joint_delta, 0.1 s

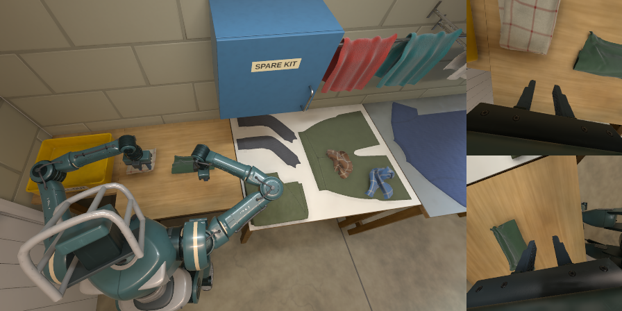R joints 108 62 -94 124 -76 95 -28, 361 -237 154, 0 0 -100, -100 -1 0, 33. L joints 102 24 -90 99 102 -94 75, 428 57 149, 0 1 -100, 0 -100 -1, 35. Torso joints 323. Base. Camera -57 -311 1080, 48 -6 -87, -9 -100 2

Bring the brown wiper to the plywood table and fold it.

R501504501503500500500500 L501498500502500499504500 B495496500
